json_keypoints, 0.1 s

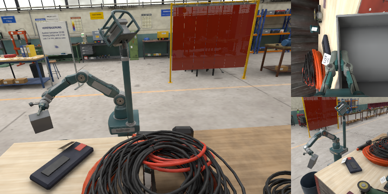R 639 192 1000, 2 92 -38, 23 -38 -90, 3. Base. Camera -127 1406 1609, -5 -92 -39, -100 7 -4
{"arm": {"points": [636.7, 81.4, 1045.9, 636.3, 196.4, 1010.0, 641.5, 187.9, 989.7]}, "base": [0.0, 0.0, 0.000]}

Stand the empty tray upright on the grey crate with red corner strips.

{"arm": {"points": [626.7, 121.2, 1087.4, 622.5, 230.2, 1036.3, 629.1, 220.9, 1019.9]}, "base": [-0.1, 0.0, 0.000]}
